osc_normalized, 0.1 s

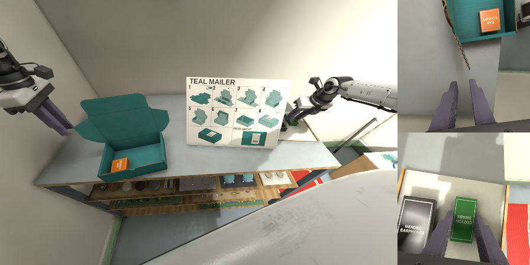R 469 -687 830, 32 -14 -94, -39 -92 0, 39. L 607 306 976, -3 1 -100, -99 10 3, 22. Base. Head -20 49. Camera 143 -27 1321, 62 -23 -75, -34 -94 0

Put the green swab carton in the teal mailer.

[-0.039, 0.021, 0.122, 0.000, 0.000, 0.021, 0.51, 0.000, 0.000, 0.000, 0.000, 0.000, 0.000, 0.66, 0.000, 0.000, 0.000, 0.000, 0.000]
